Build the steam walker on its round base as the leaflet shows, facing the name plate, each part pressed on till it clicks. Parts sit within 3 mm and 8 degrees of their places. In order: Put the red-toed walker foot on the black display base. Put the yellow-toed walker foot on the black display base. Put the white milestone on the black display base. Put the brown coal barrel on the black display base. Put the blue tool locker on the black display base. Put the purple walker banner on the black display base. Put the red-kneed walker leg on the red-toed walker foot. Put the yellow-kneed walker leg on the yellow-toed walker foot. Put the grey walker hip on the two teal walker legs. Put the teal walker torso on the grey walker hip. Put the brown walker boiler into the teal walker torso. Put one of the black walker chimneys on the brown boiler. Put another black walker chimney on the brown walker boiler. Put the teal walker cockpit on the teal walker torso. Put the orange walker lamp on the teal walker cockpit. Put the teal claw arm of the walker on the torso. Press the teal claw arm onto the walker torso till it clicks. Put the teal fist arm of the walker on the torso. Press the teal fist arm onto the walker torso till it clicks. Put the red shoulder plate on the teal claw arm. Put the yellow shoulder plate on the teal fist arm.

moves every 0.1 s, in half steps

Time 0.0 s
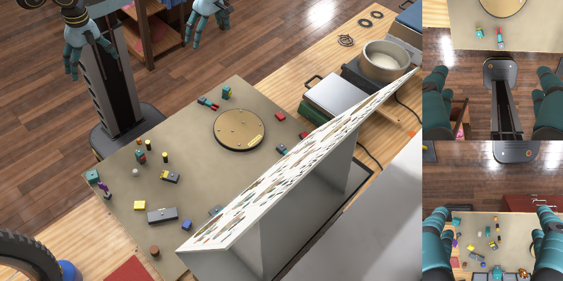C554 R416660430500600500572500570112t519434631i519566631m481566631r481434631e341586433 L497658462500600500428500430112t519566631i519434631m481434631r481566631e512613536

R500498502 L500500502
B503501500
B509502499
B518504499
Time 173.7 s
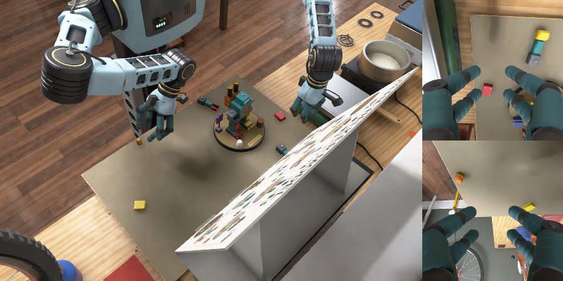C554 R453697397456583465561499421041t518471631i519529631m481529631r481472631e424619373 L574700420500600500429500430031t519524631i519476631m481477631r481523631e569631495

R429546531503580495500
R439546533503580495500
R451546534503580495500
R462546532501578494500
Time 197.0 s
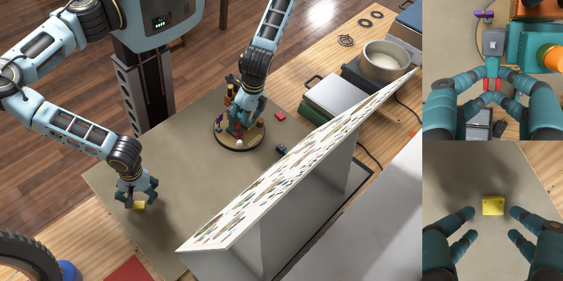C554 R449720356500600500400500496045t519470631i519530631m481530631r481470631e383634381 L526693406497600498569503572011t519513630i519486631m481496627r481505627e551609475

hold
hold
Lt500488495i500522489m500514492r500486492
Lt500501500i500501500m500499500r500499500
Lt500502500i500498500m500498500r500502500
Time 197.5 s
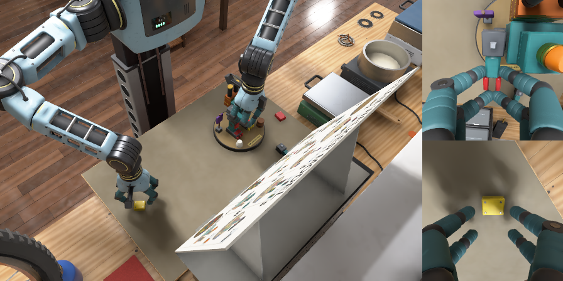C554 R449720356500600500400500496045t519470631i519530631m481530631r481470631e383634381 L526693406497600498569503572014t519515630i519485631m481494627r481507628e551609475

Lt500504500i500496500m500496500r500504500
Lt500505500i500494500m500492501r500508501
Lt500506501m500489503r500512503
Lm500487503r500514503
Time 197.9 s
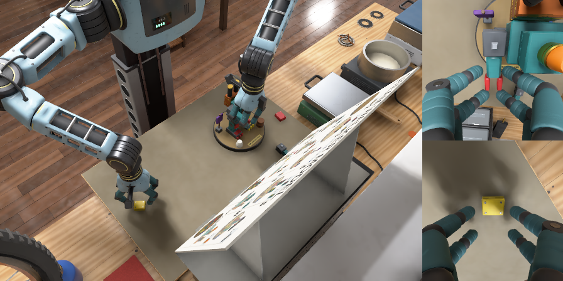C554 R449720356500600500400500496045t519470631i519530631m481530631r481470631e383634381 L526693406497600498569503572025t519521631i519479631m481486629r481515629e551609475

Lt500501501m500488503r500513503
L499488504m500494502
L499470504m500498501r500502501
L499438504r500498500
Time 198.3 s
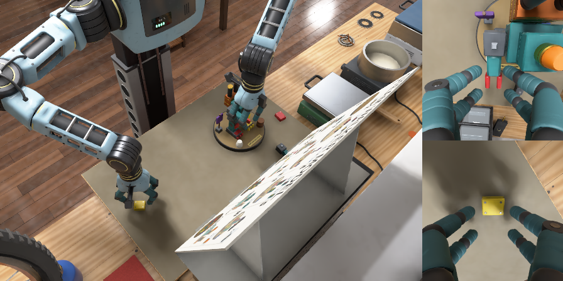C554 R449720356500600500400500496045t519470631i519530631m481530631r481470631e383634381 L526690406497600498569503572026t519521631i519478631m481478631r481524631e551609475

L497400505
L475404509t500501500
L441452517
L430506519
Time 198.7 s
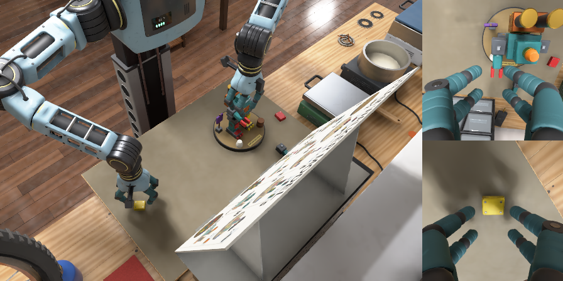C554 R449719356500600500400500496045t519470631i519530631m481530631r481470631e383634381 L520678407497600498569503572027t519522631i519478631m481478631r481522631e549602478

L447542515
R500498502 L473546508
L493536505
L501522504
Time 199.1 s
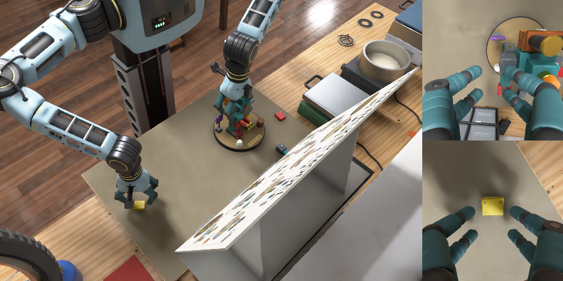C554 R449720356500600500400500496045t519470631i519530631m481530631r481470631e383634381 L516685408497600498569503572027t519522631i519478631m481478631r481522631e548604475

L501514504
L499512504
L499514504
L500518502
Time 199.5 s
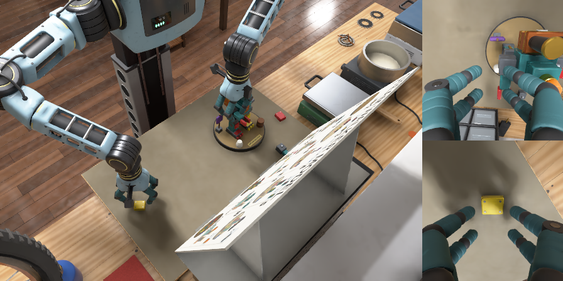C554 R449719356500600500400500496045t519470631i519530631m481530631r481470631e383634381 L515686409497600498569503572026t519521631i519478631m481478631r481522631e548604475

L502522502
L502522502
hold
L500516500t500503502
